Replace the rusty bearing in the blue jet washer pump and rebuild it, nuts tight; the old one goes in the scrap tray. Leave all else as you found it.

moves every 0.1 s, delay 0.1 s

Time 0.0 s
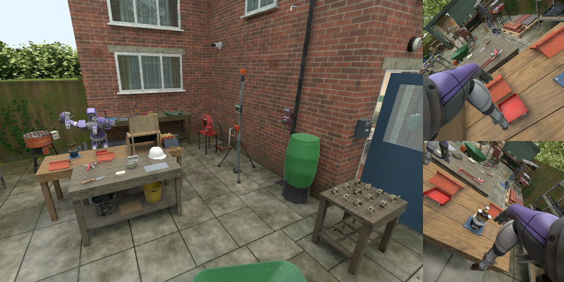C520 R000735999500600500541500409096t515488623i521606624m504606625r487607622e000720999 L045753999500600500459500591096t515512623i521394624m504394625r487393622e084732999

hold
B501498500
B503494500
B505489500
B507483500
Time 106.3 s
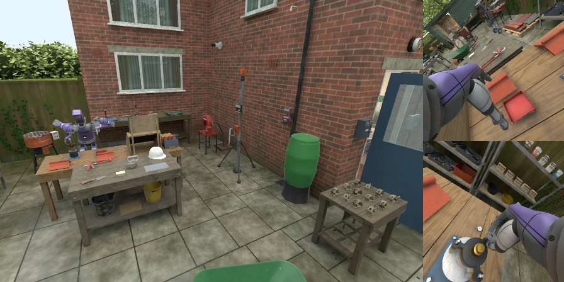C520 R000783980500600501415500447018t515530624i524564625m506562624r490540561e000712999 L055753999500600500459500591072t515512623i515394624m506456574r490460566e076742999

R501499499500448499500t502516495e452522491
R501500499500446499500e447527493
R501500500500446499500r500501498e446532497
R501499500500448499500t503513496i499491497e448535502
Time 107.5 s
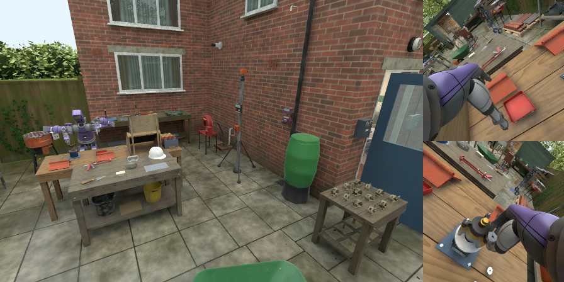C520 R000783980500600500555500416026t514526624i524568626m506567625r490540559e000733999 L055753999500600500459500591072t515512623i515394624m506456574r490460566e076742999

Ri500501500m500501500r500500503
R500501500m500501500r500500505
Rt501499500r500500505
R499501500r500500504
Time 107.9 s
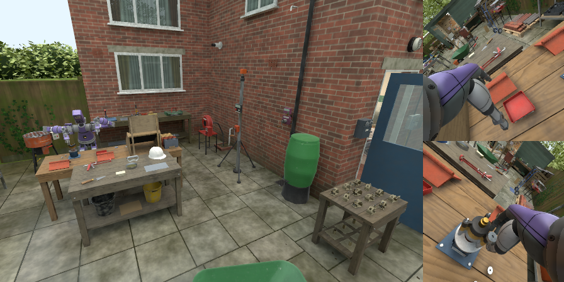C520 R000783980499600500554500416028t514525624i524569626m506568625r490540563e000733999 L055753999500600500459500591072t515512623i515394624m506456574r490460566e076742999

Rr500500503
hold
R500500500500508500500
R500500500500528500500e522486493
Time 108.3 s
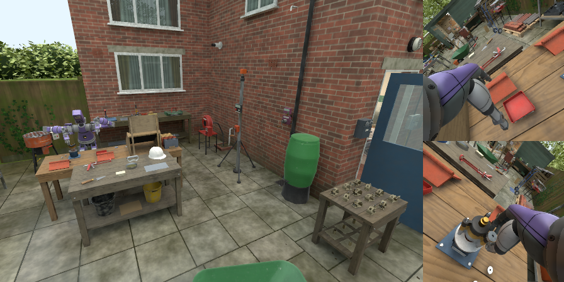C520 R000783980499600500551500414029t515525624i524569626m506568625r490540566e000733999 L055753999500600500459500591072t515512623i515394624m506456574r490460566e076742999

R501500500500545500500
R501499500500552500500
R501500500500553500500e552486488
R500500499499552501500
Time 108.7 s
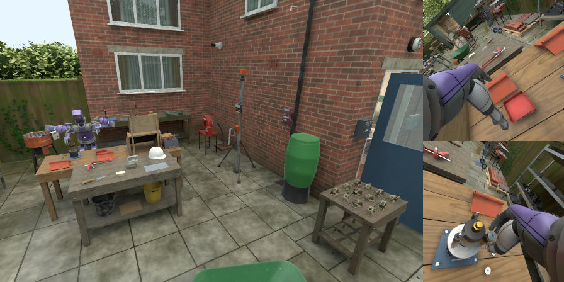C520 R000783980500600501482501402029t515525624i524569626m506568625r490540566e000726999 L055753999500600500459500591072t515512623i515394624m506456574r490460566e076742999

R500500499500553501500e550487496
R500500500500553501500e547484501
R500499500500552501500t500504500i500494499m500497500e542480506
R500499500500552501500m500496500e538482508
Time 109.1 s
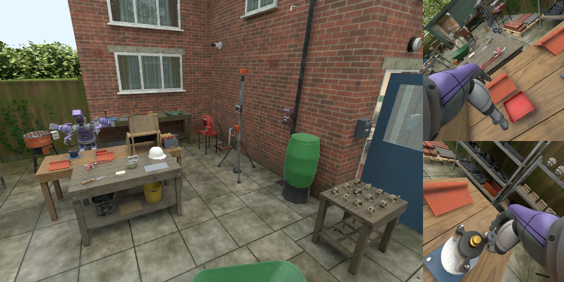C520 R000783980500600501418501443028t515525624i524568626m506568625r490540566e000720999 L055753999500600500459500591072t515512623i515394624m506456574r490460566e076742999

R500499500499549500500t500504500i500495500
R501500500499541500500t500499500i500496500m500496500
R500501500501531501500i500501500m500496500e516500502
R500501501501527501500t501505499i499498499m500499500e523477516
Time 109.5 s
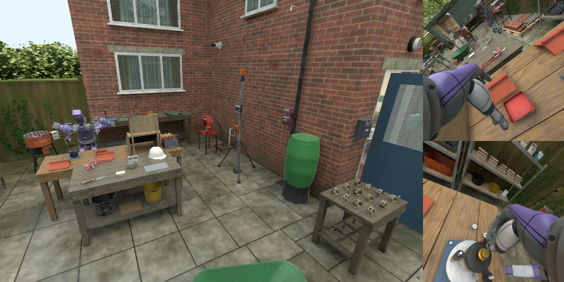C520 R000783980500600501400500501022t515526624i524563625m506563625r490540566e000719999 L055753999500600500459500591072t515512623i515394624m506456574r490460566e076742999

R500499500499505500500t502513497i499496499m500498499r500500497e517468521
R500499499499473499500t502518495i499492498m500495497
R499500500501452500500t501513496i499493498r500500497e478493501
R499499500501447500500t501513497i499491498m500494498r500500497e467502494
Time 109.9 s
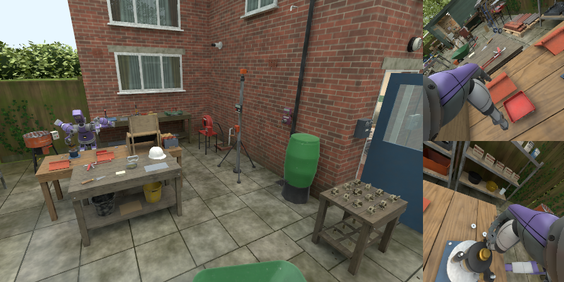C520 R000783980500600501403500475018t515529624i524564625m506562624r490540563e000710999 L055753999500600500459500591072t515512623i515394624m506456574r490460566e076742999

R499499500500448500500t501515496e462508492
R500499500500448499500t501516496r500500497e456515491
R500500500500447499500i498492497r500501497e451522491
R500500500500447499500i498491497m499494497e449529492
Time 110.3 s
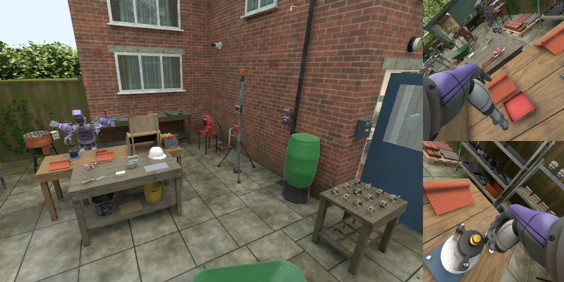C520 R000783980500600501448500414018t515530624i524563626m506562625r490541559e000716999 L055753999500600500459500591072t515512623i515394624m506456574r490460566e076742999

R500500500500447500500m499493497r500501497e447532496
R500500500500449500500t501513496i499491497m500494497e448534501
R500500500500449500500t500506498i499496499m500497499r500500499
R500500501500449500500t501500500i500501500m501500500r500500502
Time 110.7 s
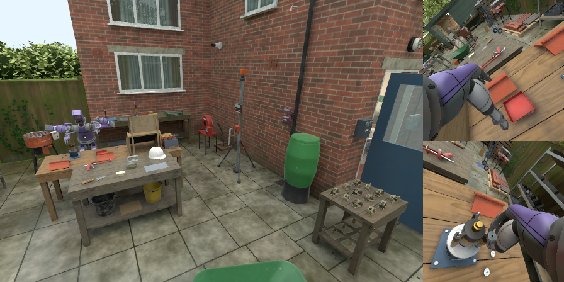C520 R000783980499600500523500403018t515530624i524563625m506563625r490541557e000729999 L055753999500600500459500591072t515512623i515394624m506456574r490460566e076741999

R500499501500478499500t500499500m500501500
R500500501500520499500t500498500i500502500m500502500e516490496
R502500501500545500500t500498500i500502500m500502500
R501500500500552501500t500497500i500503500m500503500
